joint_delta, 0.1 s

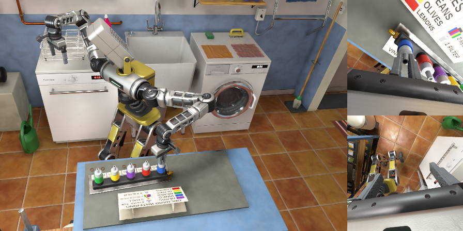R joints 19 133 17 111 -35 104 -152, 251 -316 418, 0 0 -100, 0 -100 0, 110. L joints 70 120 -74 129 -84 83 -87, 213 458 144, 0 0 -100, 99 -13 0, 14. Torso joints 390. Base. Camera 990 1098 1316, -60 -46 -65, -66 75 8

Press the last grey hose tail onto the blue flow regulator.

R500500500501500499501500 L499499500501500499501525 B500500500
